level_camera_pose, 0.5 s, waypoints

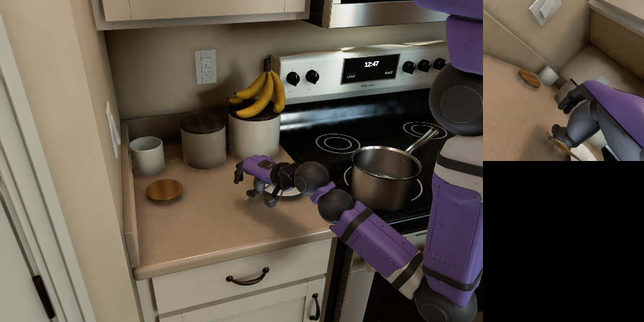R 6 543 816, -31 84 43, -61 -53 59, 30, tips 15 25 122, 23 70 123, 7 70 123, -8 32 79, -18 32 70. Base. Camera 606, 0 50 87, 100 0 0
R501636454469584543439447559030t500500500i500500500m500500500r500500500l500500500 B500500500

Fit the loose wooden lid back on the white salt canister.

R466630462449584517471465589030t500499500r500500499l500501500
